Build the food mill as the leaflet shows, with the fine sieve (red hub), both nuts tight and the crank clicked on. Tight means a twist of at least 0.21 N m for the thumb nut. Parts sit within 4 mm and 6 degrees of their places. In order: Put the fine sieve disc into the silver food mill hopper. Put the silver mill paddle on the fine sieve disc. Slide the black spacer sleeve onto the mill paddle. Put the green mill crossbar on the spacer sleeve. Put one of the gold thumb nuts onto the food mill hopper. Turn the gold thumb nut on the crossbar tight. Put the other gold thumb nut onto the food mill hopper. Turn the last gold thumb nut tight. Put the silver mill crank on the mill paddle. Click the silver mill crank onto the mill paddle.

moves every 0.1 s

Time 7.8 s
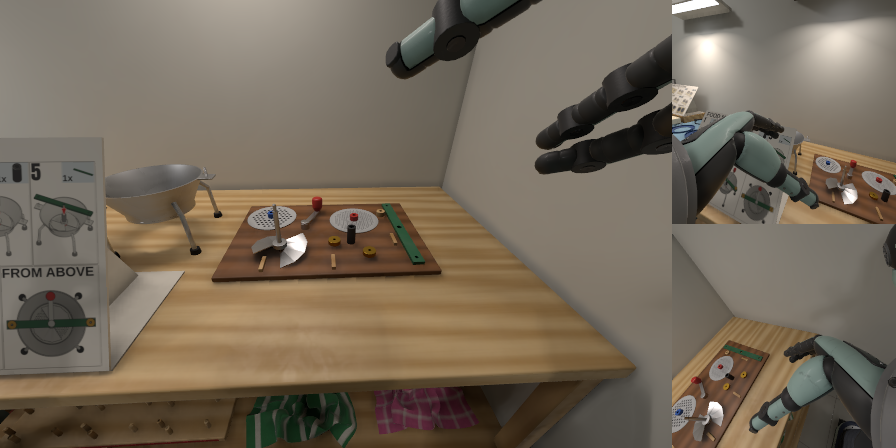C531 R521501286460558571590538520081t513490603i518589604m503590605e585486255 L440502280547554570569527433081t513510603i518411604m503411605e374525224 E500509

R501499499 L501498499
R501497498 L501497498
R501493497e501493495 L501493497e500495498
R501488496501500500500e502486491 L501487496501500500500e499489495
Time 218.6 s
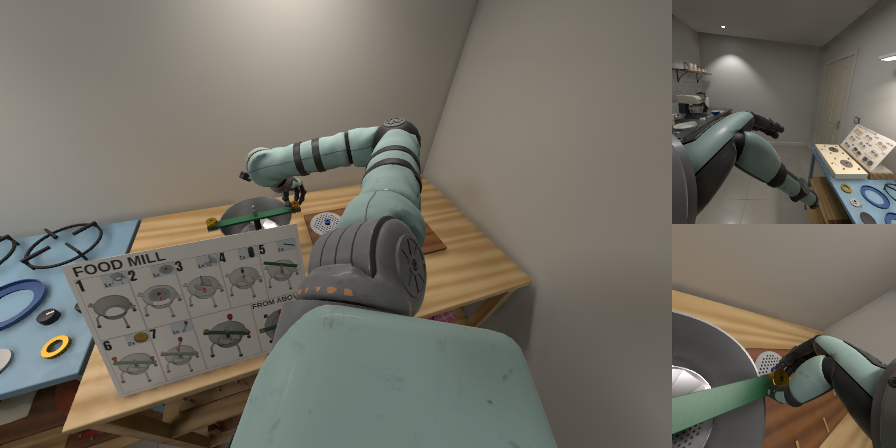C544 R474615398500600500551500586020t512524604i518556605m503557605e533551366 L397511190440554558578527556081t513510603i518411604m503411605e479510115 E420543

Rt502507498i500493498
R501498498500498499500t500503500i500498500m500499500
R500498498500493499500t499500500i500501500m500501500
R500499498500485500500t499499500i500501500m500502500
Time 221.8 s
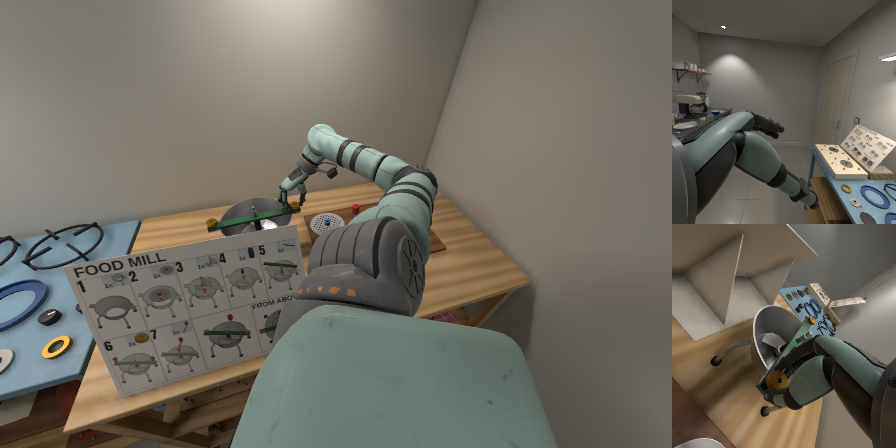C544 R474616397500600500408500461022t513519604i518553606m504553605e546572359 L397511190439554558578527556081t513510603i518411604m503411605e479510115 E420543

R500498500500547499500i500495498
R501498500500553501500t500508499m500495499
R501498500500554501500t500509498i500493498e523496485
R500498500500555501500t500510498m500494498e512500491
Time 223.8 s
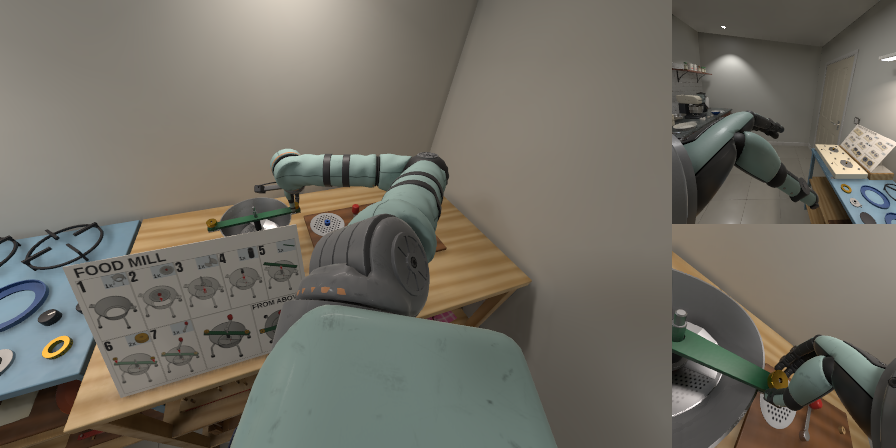C544 R473616398501600500485500599026t513518604i518556606m503556606e550565358 L397511190439554558578527556081t513510603i518411604m503411605e479510115 E420543

R501498499500448500500t500497500m500507499
R501498499500447501500t500499500i499505499
R500498499500447501500t500501500i499502500m500501500e510503492
R499498500500447501500
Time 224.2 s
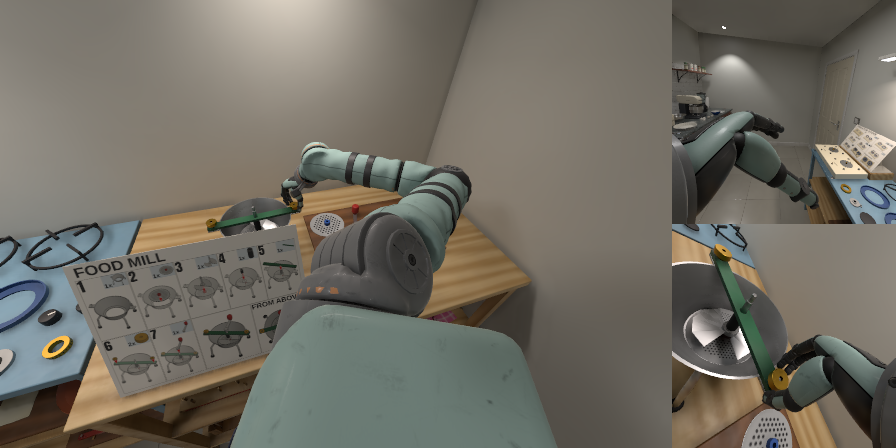C544 R473616397502600500419502558034t513516604i518562605m503563605e557568352 L397511190439554558578527556081t513510603i518411604m503411605e478510115 E420543

R499498500500447501500t500501500
R499498500500446501500i500499500
R499498499499446501500
R499498498499446501500
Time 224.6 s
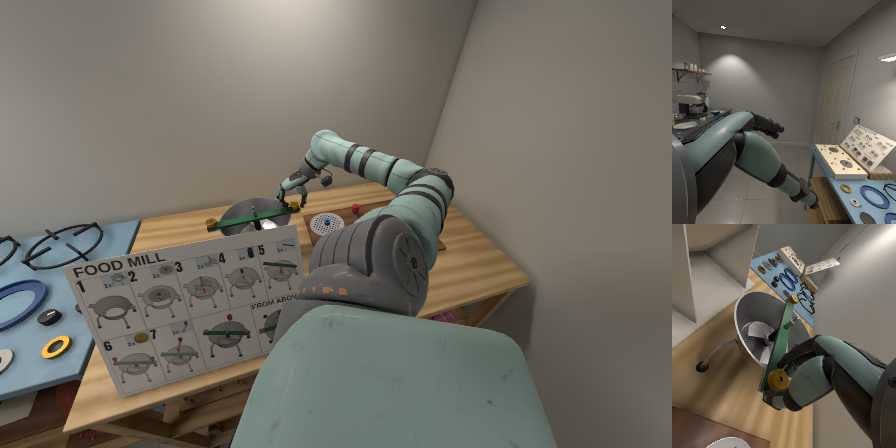C544 R474616397501600500402501481033t513516604i518562606m503562606e550571356 L397511190439554558578527556081t513510603i518411604m503411605e478510115 E420543

R499498498499446500500
R500497499500449500500
R500497500500461500500
R499497500500476499500
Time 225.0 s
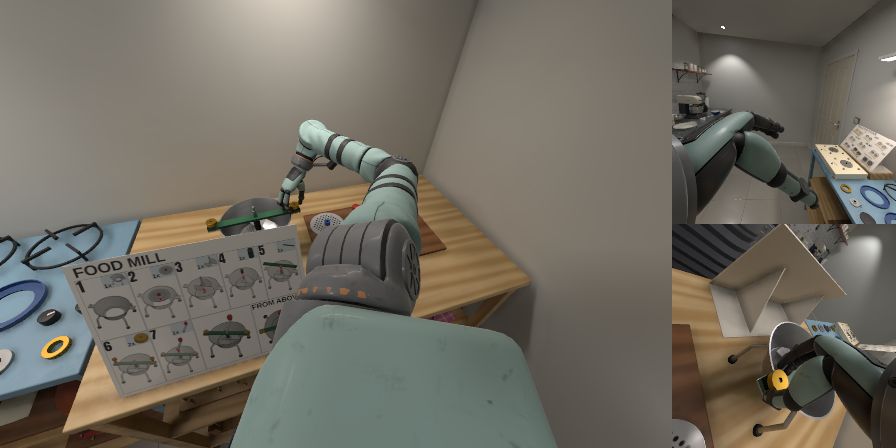C544 R474616397499600500439499421033t513516604i518562606m503562606e534569364 L397511190439554558578527556081t513510603i518411604m503411605e479510115 E420543

R500497500500489499500
hold
hold
hold
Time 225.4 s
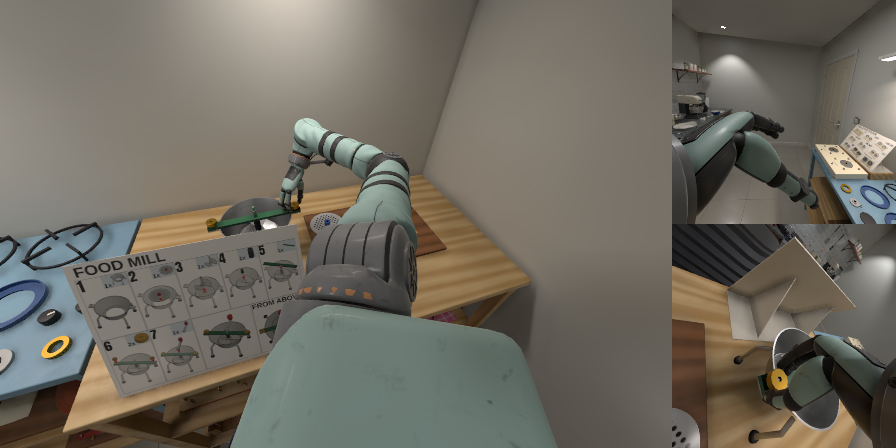C544 R474616397500600500447500415033t513516604i518562606m503562606e531568365 L397511190439554558578527556081t513510603i518411604m503411605e479510115 E420543

Rt500503500i500496500m500496500
Rt500508500i500494500m500494500
Rt500510500i500494500m500494500
Rt500504500i500494500m500494500
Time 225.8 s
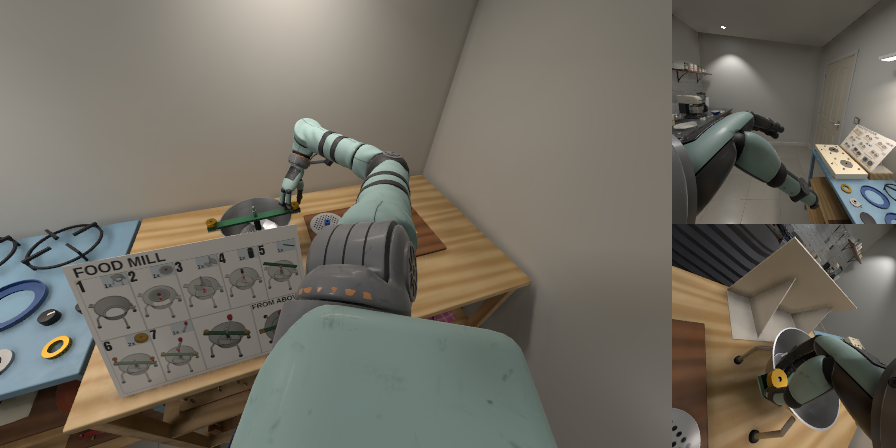C544 R474616397500600500447500415023t513521605i518557606m503557606e531568365 L397511190439554558578527556081t513510603i518411604m503411605e479510115 E420543

R500498498500501500500t500501499i500498499m500499499
R500498498500503500500t501511497i500492498m500497499
R500498499500506500500t502522493i500487495m501495497
R500498499500512500500t503528490i499483494m501492497
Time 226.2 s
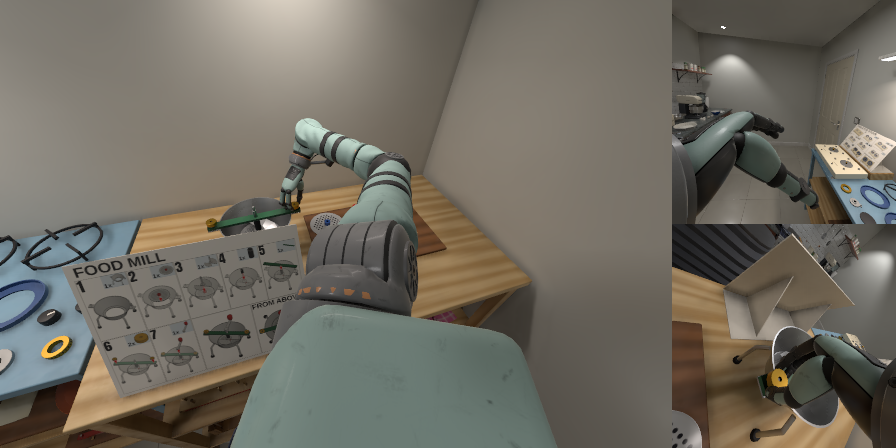C544 R474616397500600500443500418020t512522604i518555605m503554605e532568365 L397511190439554558578527556081t513510603i518411604m503411605e479510115 E420543

R500498498500525500500t503526490
R500498498501538500500t504527490i499483494
R500498499501543500500
R500498499500545500500
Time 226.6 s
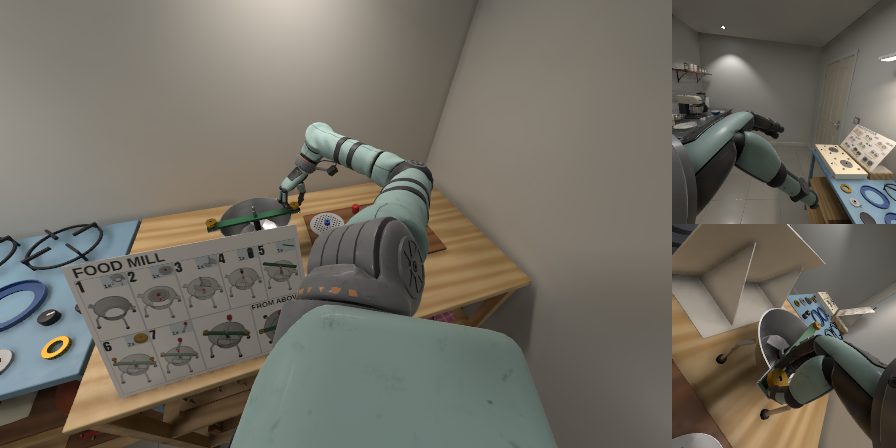C544 R474616397501600500410501456019t511523604i519555605m504554605e544570359 L397511190439554558578527556081t513510603i518411604m503411605e478510114 E420543

R499498499500545501500t506526490m500492497
R499498500500543501500e526498484
R499497499500534501500
R499497499500522501500
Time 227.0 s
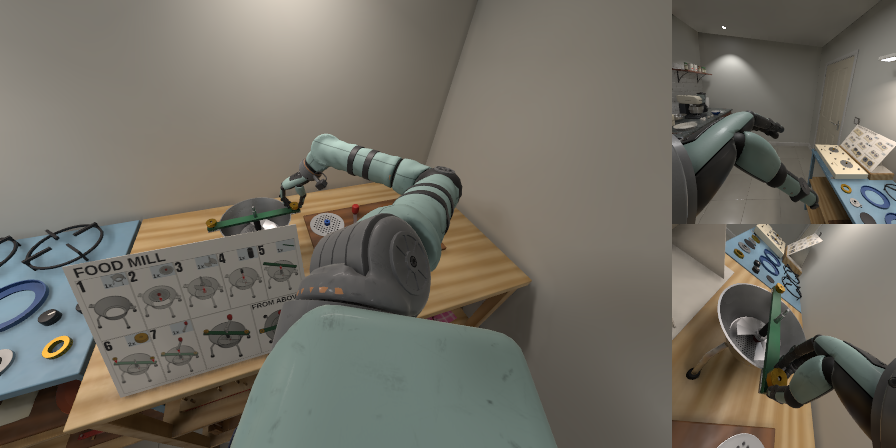C544 R474616398501600500401501516019t511523604i519555605m504554605e555568354 L397511190439554558578527556081t513510603i518411604m503411605e478510115 E420543

R499498499500511501500
hold
Rt507527489i497482493
hold
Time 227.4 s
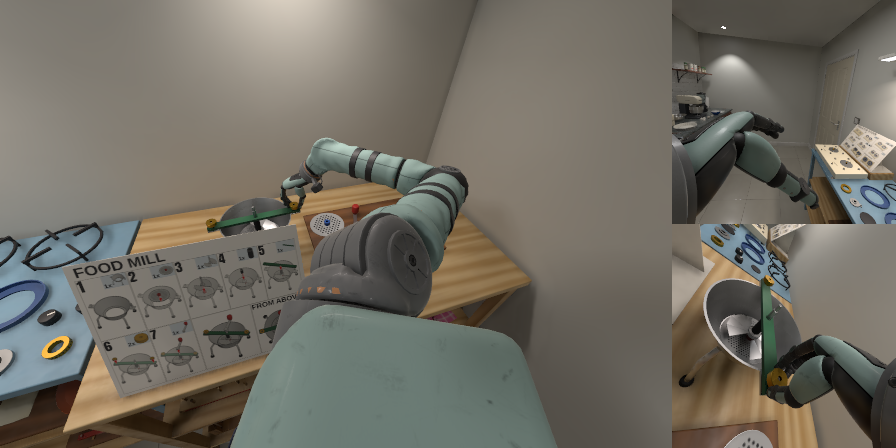C544 R474616398500600500403500525018t511523604i519554605m504554605e556568353 L397511190439554558578527556081t513510603i518411604m503411605e478510115 E420543

R499497499500502499500
R499497499500509499500
R500498500500517500500e504504496
R500498499500520500500
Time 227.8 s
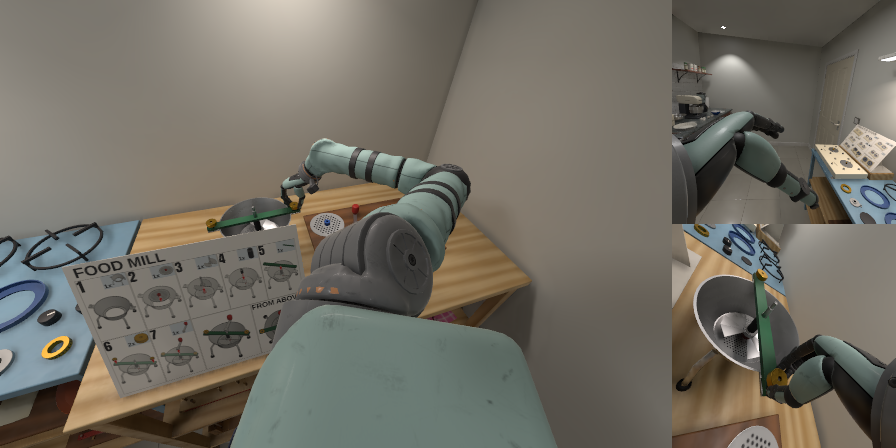C544 R474616398500600499408501538019t512523604i516555605m503554605e557568352 L397511190439554558578527556081t513510603i518411604m503411605e478510115 E420543

R499497499501521500500e502501498
R499498500501521500500
R500498500500521500500
R500497500500519500500t509527489m500493497
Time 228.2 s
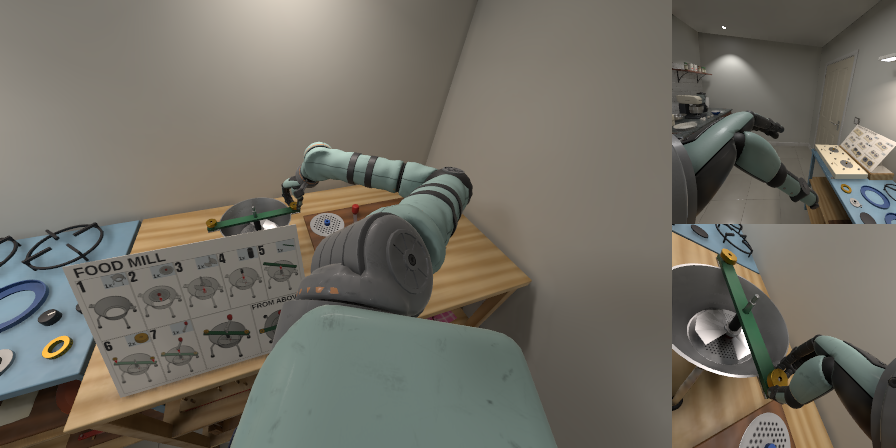C544 R473616398500600500424500565019t510523604i517555605m504554605e558568352 L397511190439554558578527556081t513510603i518411604m503411605e478510115 E420543

R500498500500516500500
R500498500500509500500
hold
hold
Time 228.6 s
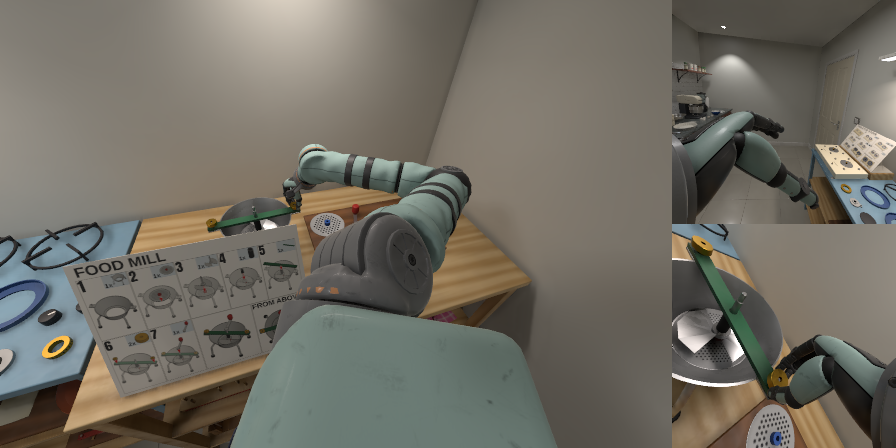C544 R474616398500600500434500575019t510523604i517554605m503554605e558567352 L397511190439554558578527556081t513510603i518411604m503411605e479510115 E420543

R500498500500510500500
R500498500500519500500
R500498500500521500500t511527489i500483494
R500498500500522500500
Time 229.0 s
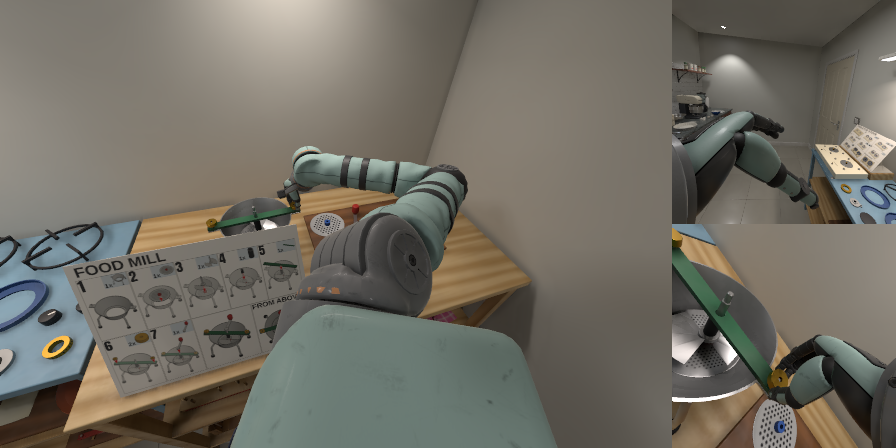C544 R474616398500600500451500587019t508523604i517554605m503554605e556567354 L397511190439554558578527556081t513510603i518411604m503411605e479510115 E420543

R500498500500522500500t514528489
R500498500500522500500
R500498500499520500500
R500498500499516500500t516528488
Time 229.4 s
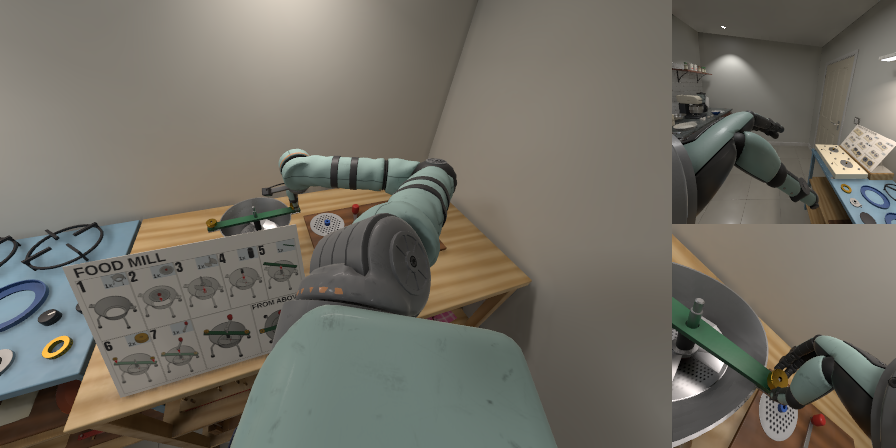C544 R474616398500600500480500598019t507523604i518554605m503555605e551566357 L397511190439554558578527556081t513510603i518411604m503411605e479510115 E420543

R500498500500509499500
R500498500500504499500t519528488
R500498500500502500500
hold
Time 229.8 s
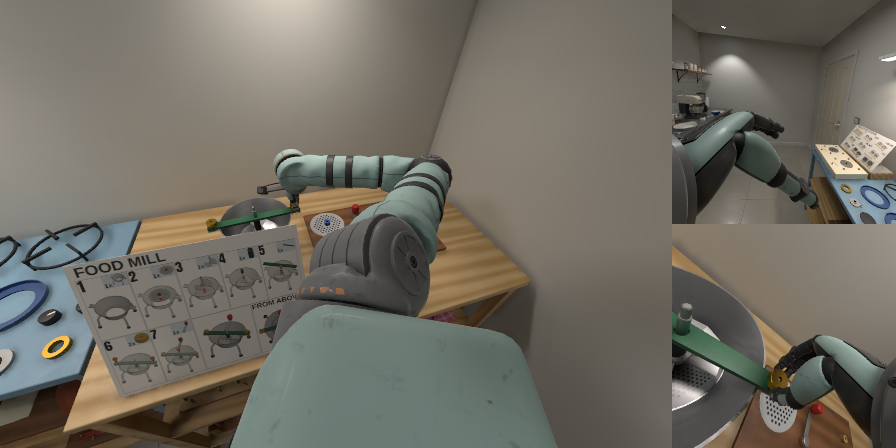C544 R473616398500600500487500599019t509523604i519554605m503555605e549565358 L397511190439554558578527556081t513510603i518411604m503411605e478510115 E420543

R500498500t515529488i498483493
Rt503527488i499489496
Rt493516494i500493498m500494498
Rt495511494i500495498m500494498
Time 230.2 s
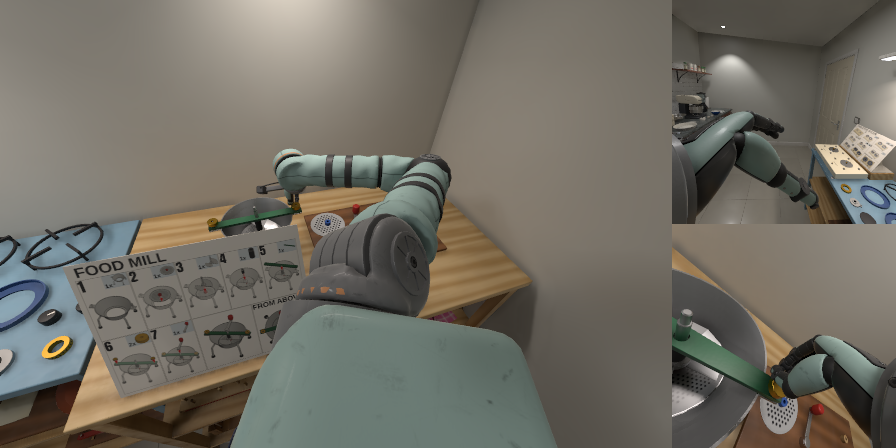C544 R473616398500600500488500599000t524544597i518548604m503551604e550565358 L397511190440555558578527556081t513510603i518411604m503411605e479510114 E420543

Rt494506497i500494498
Rt494505497
Rt494508495
hold
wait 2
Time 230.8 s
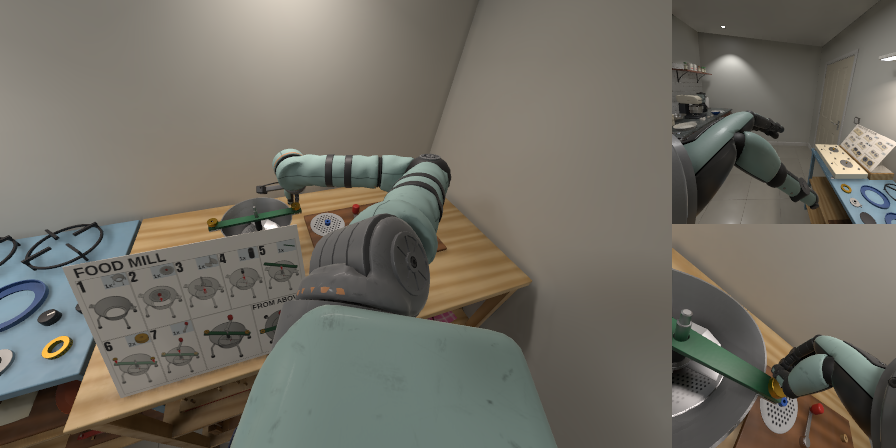C544 R473616398500600500488500599000t523545596i518549604m503551604e549565358 L397511190440555558578527556081t513510603i518411604m503411605e479510115 E420543

R502492498
R502487498
R502486497t496508495
R501488497t500507495i499493497
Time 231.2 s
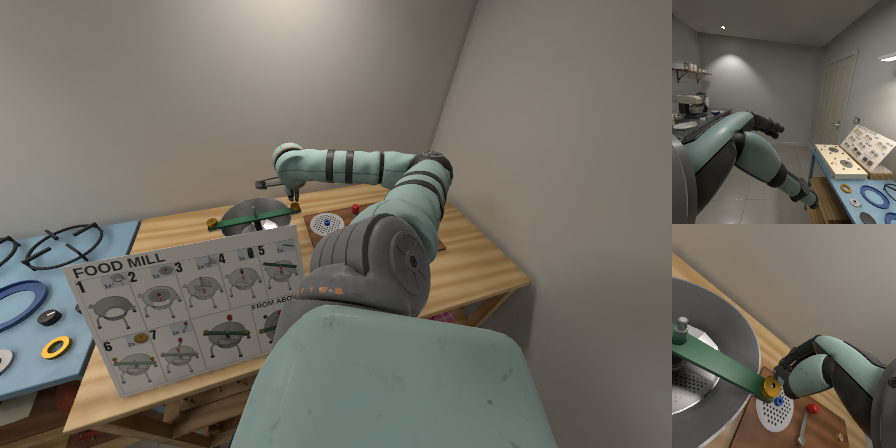C544 R474612398500600500488500599000t521545596i518550604m503547602e549563358 L397511190439554558578527556081t513510603i518411604m503411605e478510115 E420543

Rt501507495
R499497500
hold
Rt500506496
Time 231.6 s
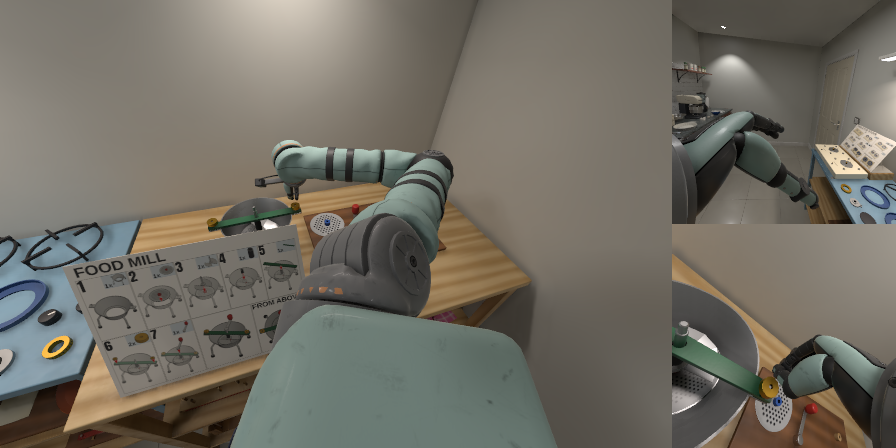C544 R474611398500600500488500599000t523545596i517549604m503546602e550563358 L397511190439554558578527556081t513510603i518411604m503411605e479510115 E420543

hold
hold
R500498499500493500500t491477509i501508502m500511503
R500498499500484500500t491472509i501514502m500517503
R500499499500468500500t491473506i501515501m500516502
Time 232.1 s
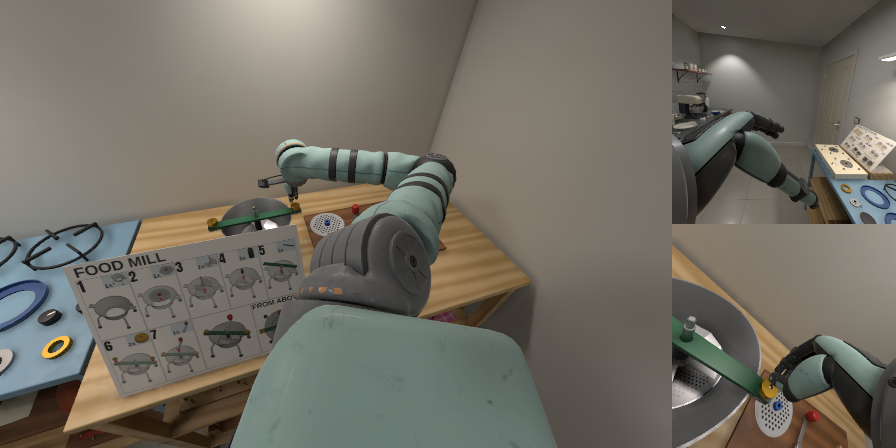C544 R473611398500600500477500597013t517530603i517556605m503555605e552564357 L397511190439554558578527556081t513510603i518411604m503411605e479510115 E420543

R501499499500454500500t496483502
R501498500500447501500i500504500
R501498500500446501500
R500498500500446501500
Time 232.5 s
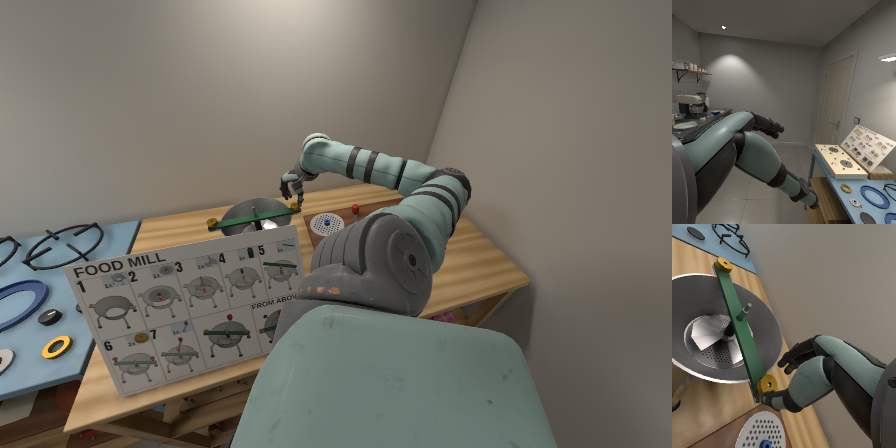C544 R474611398501600500416501555038t513514605i518565605m503564605e557568352 L397511190439554558578527556081t513510603i518411604m503411605e478510115 E420543

R499498501500446501500e485511508
R498499500500446501500
R498499499500445501500
R498498499499445500500
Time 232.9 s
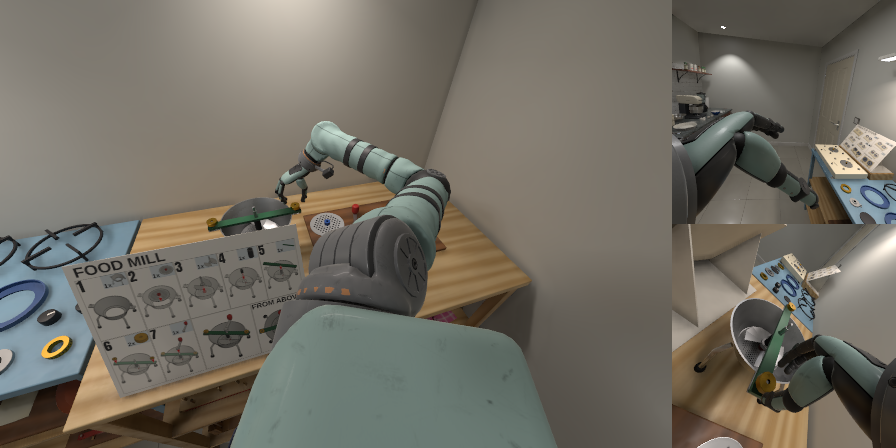C544 R474611398500600500403500476039t513513605i518565605m503565605e548571357 L397511190439554558578527556081t513510603i518411604m503411605e478510115 E420543

R499498499499449500500
R501501498500469500500
R503506496501489499500
R503509496
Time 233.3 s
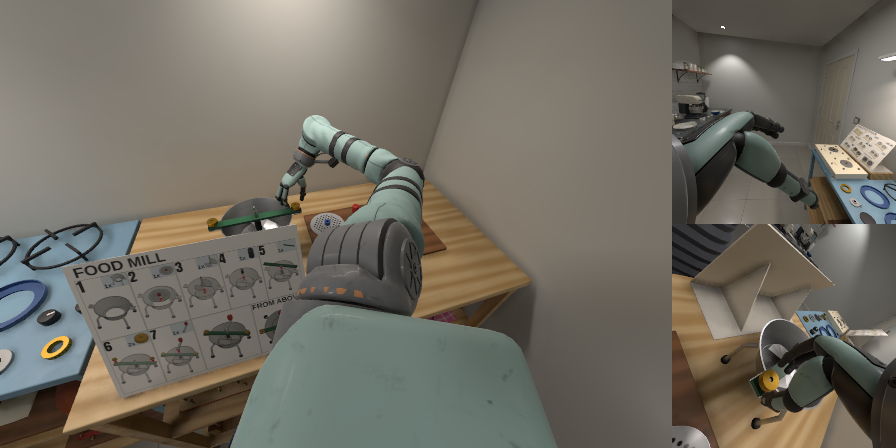C544 R474613397500600500426500433039t513513605i518565605m503565605e539570362 L397511190440555558578527556081t513510603i518411604m503411605e479510114 E420543

R502508497
R501504498
R500501499500500500500
hold
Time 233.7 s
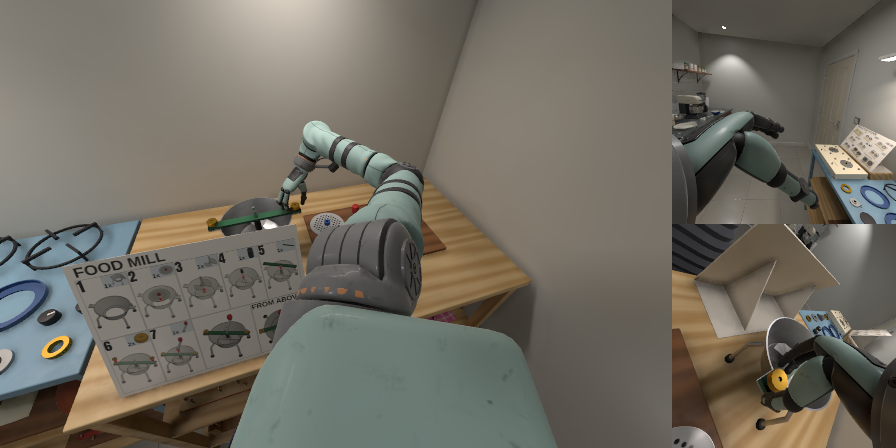C544 R475616397500600500426500433039t513513605i518565605m503565605e538572362 L397511190439554558578527556081t513510603i518411604m503411605e478510115 E420543

hold
R499498499t500504500i500497500m500498500
Rt500510500i500492500m500492500
Rt500513500i500488500m500488500
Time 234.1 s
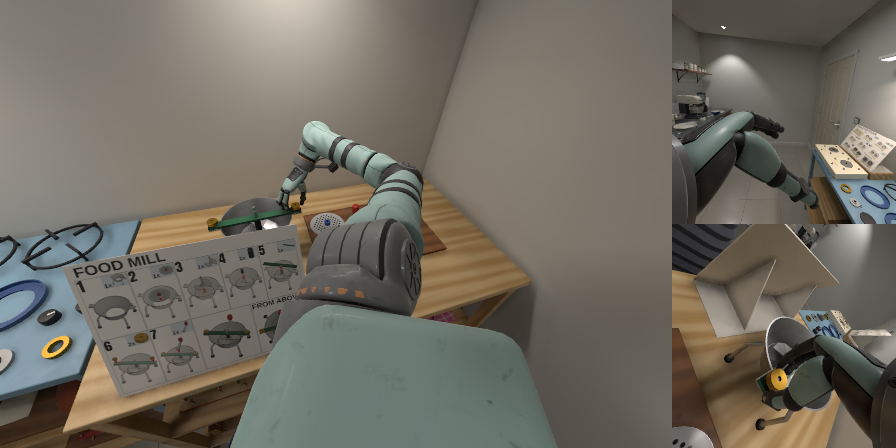C544 R474616397500600500426500433032t513517605i518562605m503562605e539572362 L397511190439554558578527556081t513510603i518411604m503411605e479510115 E420543

R500499499t500504500i500495500m500496500
Rt500507498i500497499
R499498499500501500500t501516495i500492497m501499499
R499498499t502525490i499485494m501494497
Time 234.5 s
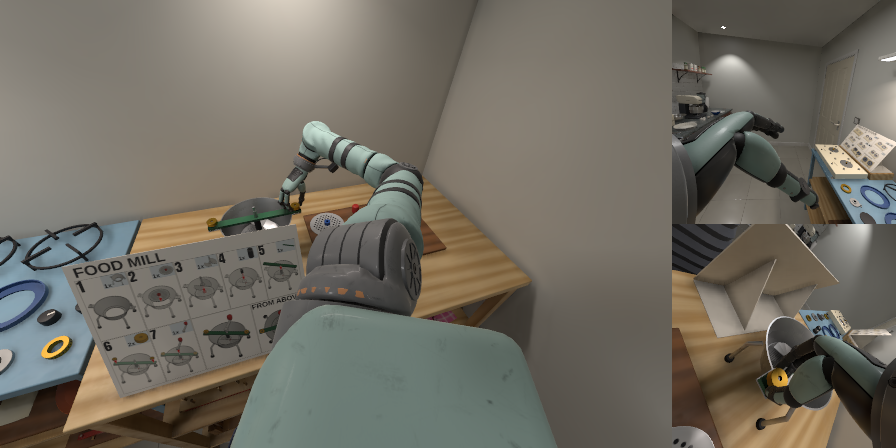C544 R474616397500600500425500434022t513522604i518556605m503557605e538572362 L397511190439554558578527556081t513510603i518411604m503411605e478510115 E420543

R499498499500502500500
R499498498500504500500t503525490i499483494m500494498
R499497498500508500500
R499498499500518500500
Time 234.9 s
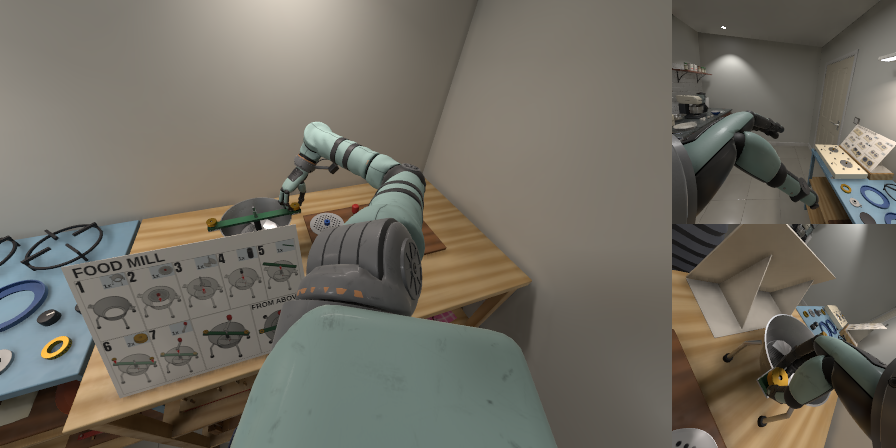C544 R474616397501600500421500439019t512524604i517556605m503555604e540572361 L397511190439554558578527556081t513510603i518411604m503411605e478510114 E420543

R498498499500526501500
R499497499500523501500
R499497500500516500500
R498498500500509500500t510525491m500493498
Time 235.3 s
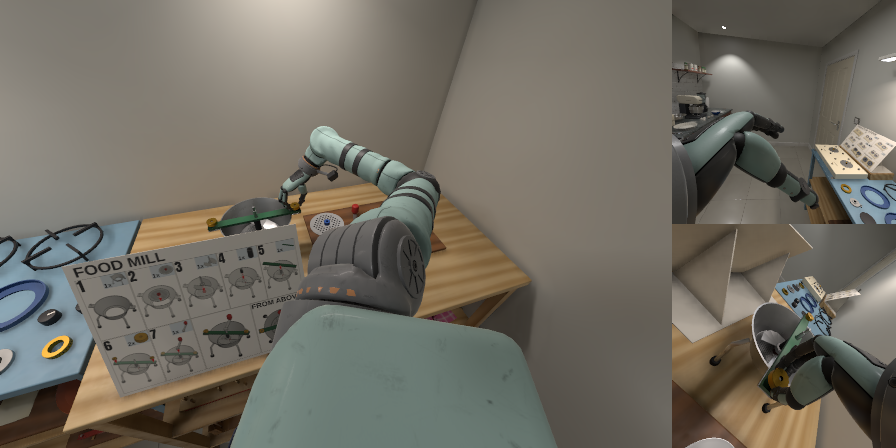C544 R474616397500600500406500466018t507524603i518555605m503555604e546574357 L397511190439554558578527556081t513510603i518411604m503411605e478510115 E420543

hold
Rt513525491i499485495
hold
R498498500500502500500
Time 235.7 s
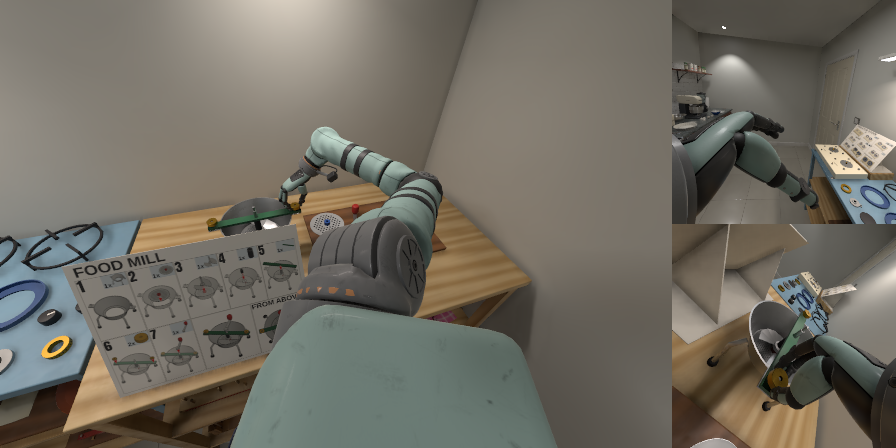C544 R474616397500600500405500469018t507524604i519554605m503555605e547574357 L397511190439554558578527556081t513510603i518411604m503411605e478510115 E420543

R498498500500507500500t513526490m500493497
R498497500500513500500
R499498499500514500500t514526490
R499498499500512500500
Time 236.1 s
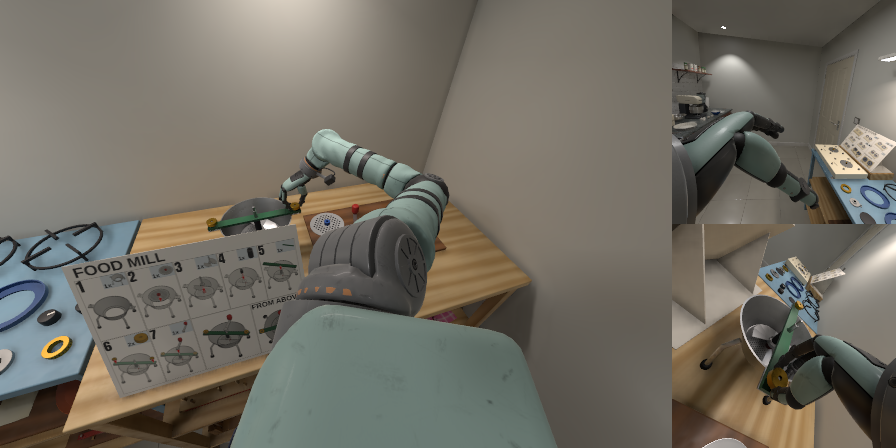C544 R474616397500600500401500485017t507524603i520554605m503554604e550574355 L397511190439554558578527556081t513510603i518411604m503411605e478510115 E420543

R498497499500508500500t516526489i497484494
hold
Rt518526489m501495498
hold
Rt516527489
Rt517522492i497490497
hold
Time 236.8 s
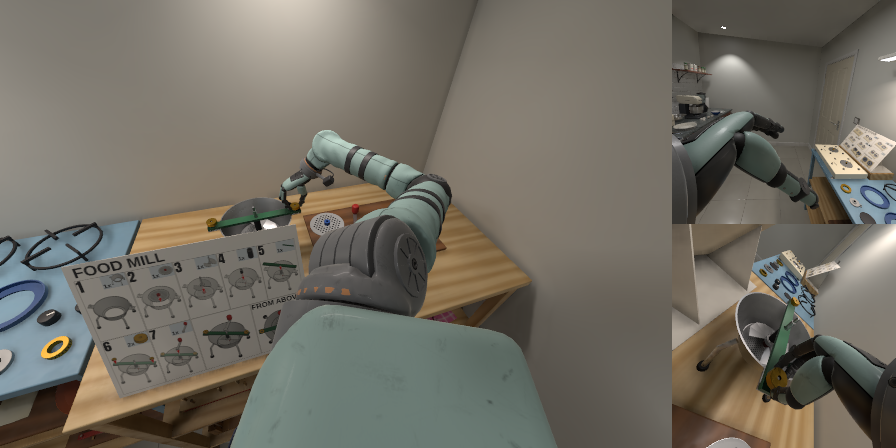C544 R474616397500600500401500489018t507524604i520555605m503553604e551574354 L397511190439554558578527556081t513510603i518411604m503411605e478510114 E420543

R499498498
Ri498488496
Rt513522491i499487496
hold
hold
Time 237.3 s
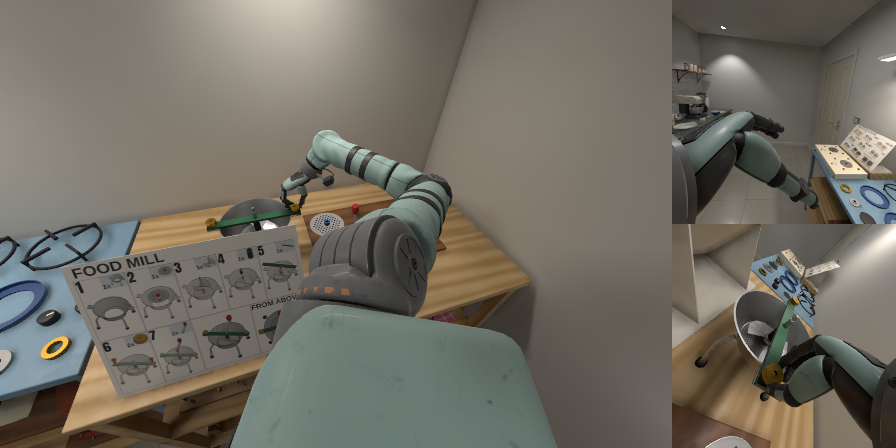C544 R474616397500600500401500490014t514525604i519556605m504549602e551574354 L397511189439554558578528556081t513510603i518411604m503411605e478511114 E420543

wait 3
Rt504519493i499489497
Rt502508498i499495499
Rt500499500i500501500
Rt501499500i500501500m500501500
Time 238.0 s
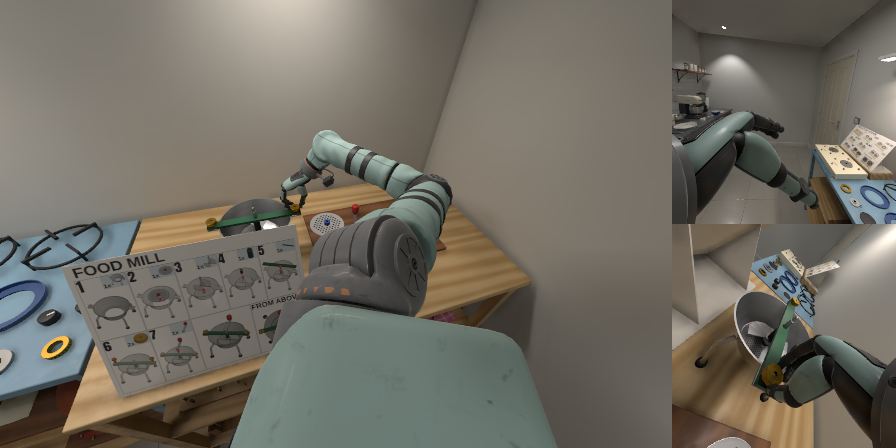C544 R474616397500600500401500490017t513523604i518557606m504548602e551574354 L397511190439554558578527556081t513510603i518411604m503411605e478510114 E420543

Rt502499500i500502500m500503500
Rt502499500i500503500
Rt502497500i500505500m500505501
Rt501490500i500509500m500512502
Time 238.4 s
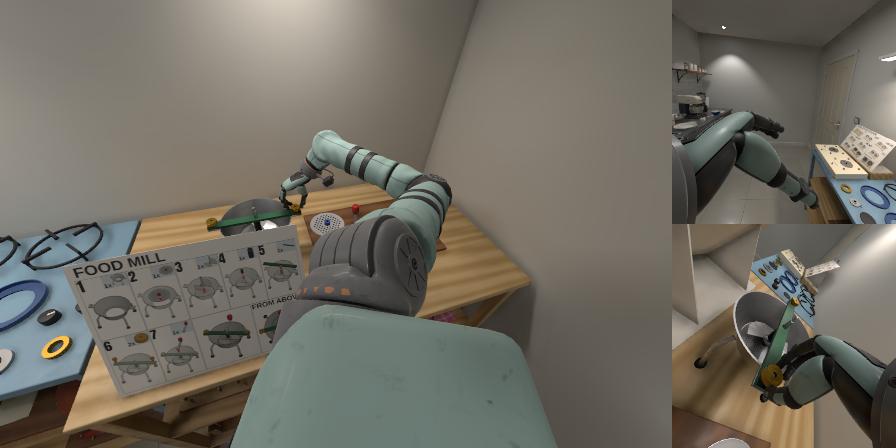C544 R474616397500600500401500490025t514520604i519561606m504553603e551574354 L397511190439554558578527556081t513510603i518411604m503411605e478510115 E420543

Rt500489500i500506500m500512503
R500498499t499493500i499503500m500510502
Rt499498500
Rt499501500
Rm500501500
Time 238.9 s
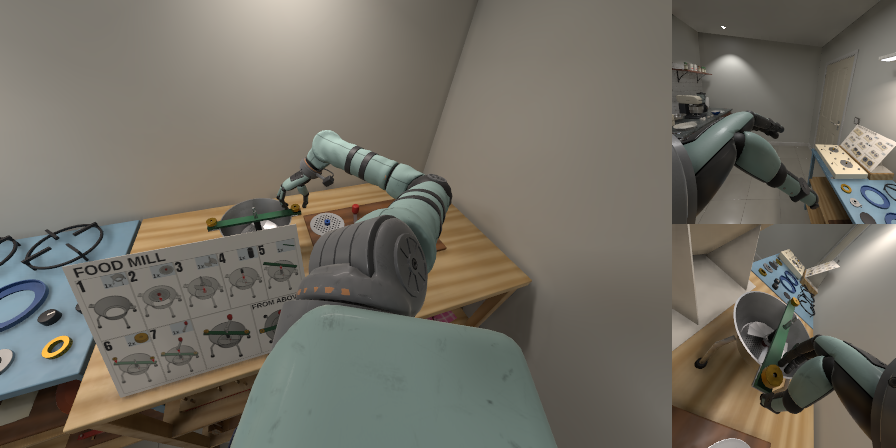C544 R474616397500600500401500490041t513512604i518566606m504565605e551574354 L397511190439554558578527556081t513510603i518411604m503411605e479510115 E420543

Rm500501500
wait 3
R500491499
R500483499501500501500
R504474500503500504500
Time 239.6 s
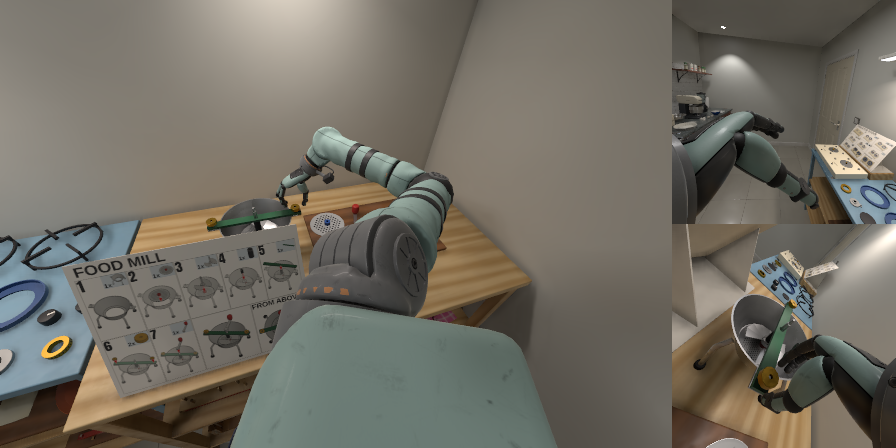C544 R474613397499600500401499490041t513512604i518566606m504566605e552572355 L397511190439554558578527556081t513510603i518411604m503411605e479510115 E420543

R508468501506500508500
R514473502508501512500
R519483503510502514500
R526496505512502514500
